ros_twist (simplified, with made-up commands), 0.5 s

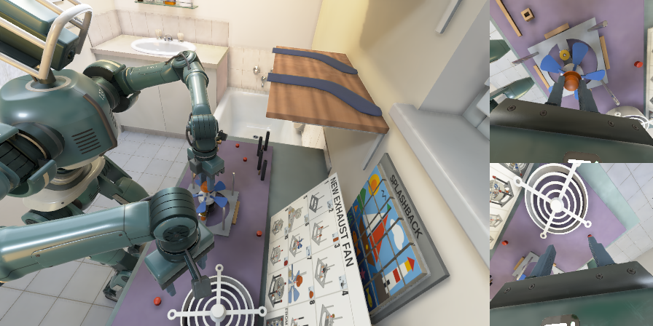R 510 -344 182, -1 0 -100, -58 -82 0, 63. L 469 -48 136, 0 1 -100, 82 -58 0, 26. Base. Camera 622 -532 675, -6 75 -66, 99 15 7

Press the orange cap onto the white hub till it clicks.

right_twist: {linear: {x: 0.000, y: 0.000, z: 0.000}, angular: {x: 0.00, y: 0.00, z: 0.00}}
right_gripper: {position: 0.063}
left_twist: {linear: {x: 0.000, y: -0.012, z: -0.013}, angular: {x: 0.00, y: 0.00, z: 0.00}}
left_gripper: {position: 0.000}
cmd_vel: {linear: {x: 0.000, y: 0.000}, angular: {z: 0.000}}
